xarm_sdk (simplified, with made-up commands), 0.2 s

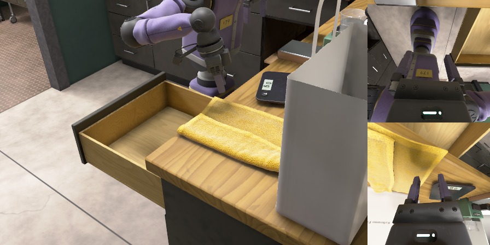R 345 -324 946, 24 9 -97, -64 76 -9, 37. L 225 -29 1020, 0 0 -100, 0 -100 0, 68. Camera 975 -1021 1478, -62 54 -57, 69 72 -7
right.set_servo_cartesian([345.3, -324.5, 946.4, -174.5, 14.1, -138.3])
right.set_gripper_position(462)
left.set_servo_cartesian([225.5, -28.7, 1019.6, -179.8, 0.1, 0.0])
left.set_gripper_position(850)

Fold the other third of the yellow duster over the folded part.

right.set_servo_cartesian([333.7, -320.2, 925.5, -178.8, 15.6, -142.9])
left.set_servo_cartesian([225.6, -28.8, 1019.6, -179.9, 0.0, 0.0])
